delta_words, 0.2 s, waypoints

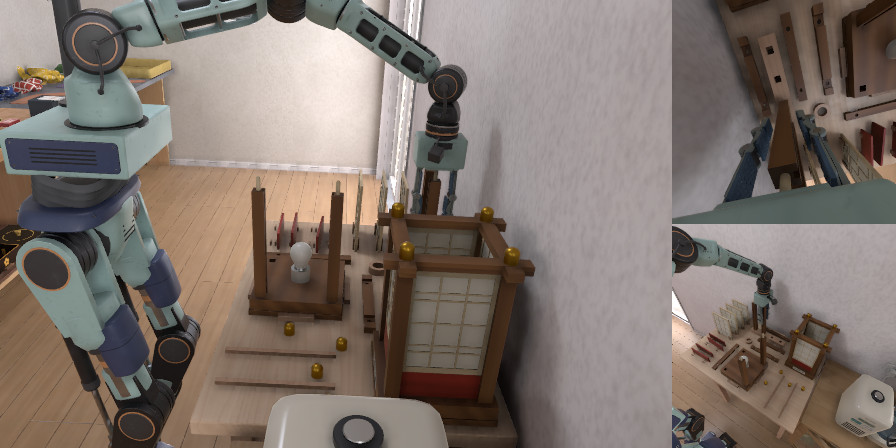R 218 444 1020, 0 100 0, -100 0 1, 44. Base. Camera 601, 2 41 91, 100 -4 0

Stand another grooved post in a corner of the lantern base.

R right 0 tipaway 0 B500500500
